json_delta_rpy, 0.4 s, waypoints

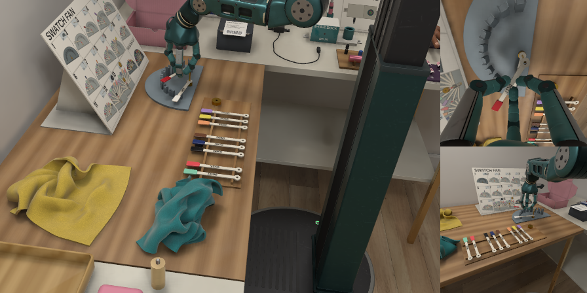R 427 -108 78, 0 0 -100, -88 47 0, 12, tips 0 -15 153, 12 7 152, -12 7 152. Base. Camera 196 1151 766, 6 -80 -60, -99 -13 7

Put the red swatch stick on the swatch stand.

{"arm": {"position": {"x": -1.1, "y": 0.4, "z": -6.5}, "rotation": {"roll": 0.0, "pitch": 0.1, "yaw": 0.0}, "grip": 0.00, "thumb": {"thumb_x": 0.0, "thumb_y": 5.6, "thumb_z": -2.3}, "index": {"index_x": -1.2, "index_y": -4.1, "index_z": -1.5}, "middle": {"middle_x": 1.0, "middle_y": -4.0, "middle_z": -1.0}}}
